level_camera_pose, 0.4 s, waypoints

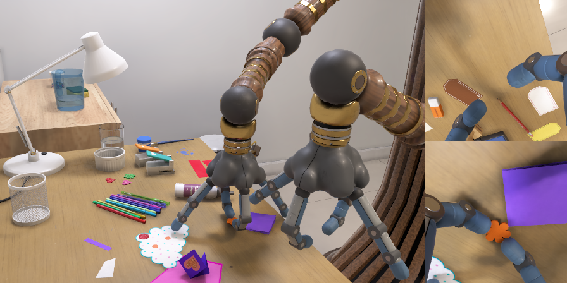R 63 535 910, 0 100 0, 29 0 -96, 24, tips 0 -22 163, 132 0 168, 0 22 163, -135 0 166. L 191 417 659, 0 100 1, 74 -1 67, 42, tips 0 31 163, 146 0 157, 0 -31 163, -147 0 157. Camera 547, 1 35 94, 100 -3 0
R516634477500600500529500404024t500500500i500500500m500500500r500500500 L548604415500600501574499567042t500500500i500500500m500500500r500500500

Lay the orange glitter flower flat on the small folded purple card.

R516628477500600500529500404009t500503499m500497498r503500502
